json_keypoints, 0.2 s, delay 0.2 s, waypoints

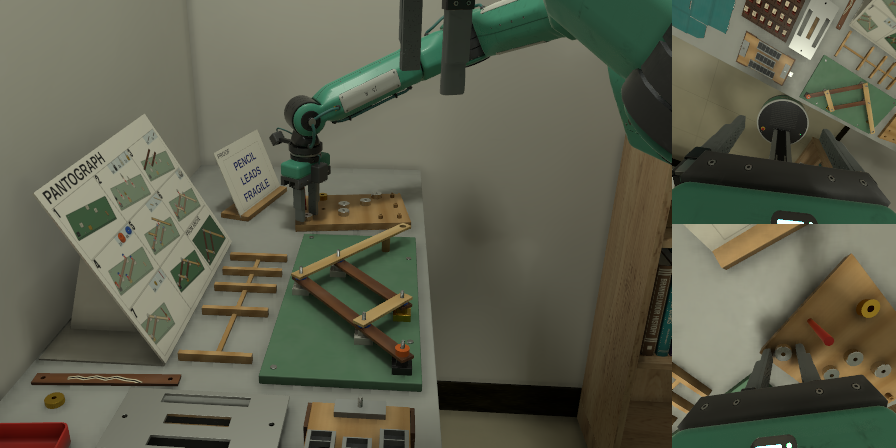R 501 -608 813, 0 -1 -100, -74 -68 1, 35. L 493 73 1237, 0 0 -100, 0 -100 0, 110. Base. Camera 723 698 1361, -20 -90 -40, -98 21 0
{"right": {"points": [500.9, -607.0, 933.0, 521.3, -589.7, 812.9, 480.8, -626.8, 813.2]}, "left": {"points": [493.4, 72.8, 1357.1, 493.1, 8.1, 1236.9, 493.1, 138.1, 1237.2]}, "base": [0.0, 0.0, 0.000]}

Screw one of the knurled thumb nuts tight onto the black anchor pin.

{"right": {"points": [501.4, -607.3, 933.2, 508.5, -601.6, 813.1, 493.7, -614.9, 813.3]}, "left": {"points": [493.1, 72.9, 1357.1, 492.9, 8.1, 1237.0, 492.9, 138.1, 1237.2]}, "base": [-0.1, 0.0, 0.000]}
